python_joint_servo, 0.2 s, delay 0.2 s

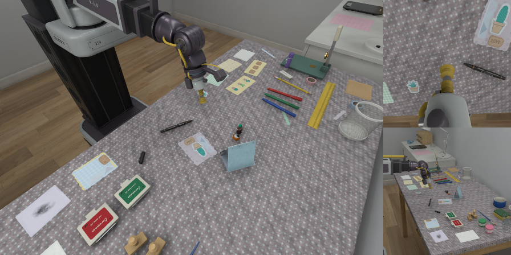R joints -1 84 37 37 0 -67 -9, 658 6 72, 29 0 -96, 17 -98 5, 40. Torso joints 560. Camera 933 -381 490, -42 50 -76, 77 64 0
arm.servo_j([-0.011, 1.474, 0.037, 0.037, -0.005, -1.176, -0.161])
arm.gripper.move(0.040)
torso.move(0.560)

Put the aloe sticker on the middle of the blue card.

arm.servo_j([-0.147, 1.447, 0.014, 0.014, 0.003, -1.156, -0.154])
